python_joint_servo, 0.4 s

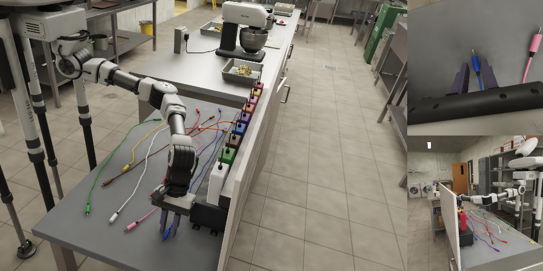R joints -9 79 86 72 92 73 29, 788 -363 19, -1 -35 -94, -100 1 0, 23. Torso joints 670. Base. Camera 1002 -885 717, -22 81 -55, 95 31 9
arm.servo_j([-0.152, 1.378, 1.500, 1.260, 1.606, 1.268, 0.510])
arm.gripper.move(0.023)
torso.move(0.670)
base.move(0.000, 0.000, 0.000)

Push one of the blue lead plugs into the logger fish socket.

arm.servo_j([-0.153, 1.374, 1.506, 1.268, 1.617, 1.257, 0.505])
arm.gripper.move(0.000)
